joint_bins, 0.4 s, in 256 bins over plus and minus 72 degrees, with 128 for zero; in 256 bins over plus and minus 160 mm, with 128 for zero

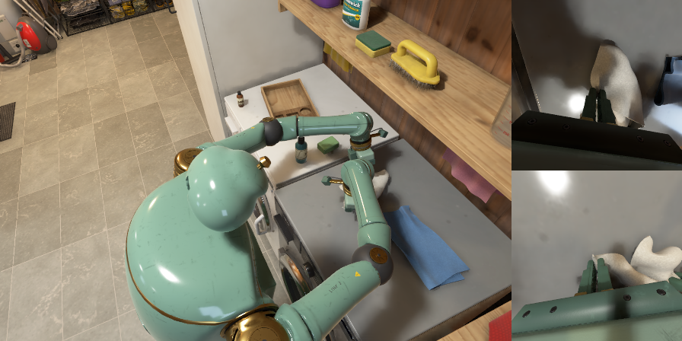R joints 89 -9 -89 59 108 -98 127, 523 104 865, 4 8 -100, 49 87 9, 5. L joints 81 28 -67 60 111 -97 -138, 645 195 879, 9 -28 -95, -26 -93 25, 5. Torso joints 276. Base. Camera 88 -383 1831, 17 62 -77, 92 -38 -10

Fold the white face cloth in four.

132 128 130 129 133 123 131 16 132 129 129 131 132 122 133 16 128 128 128 128
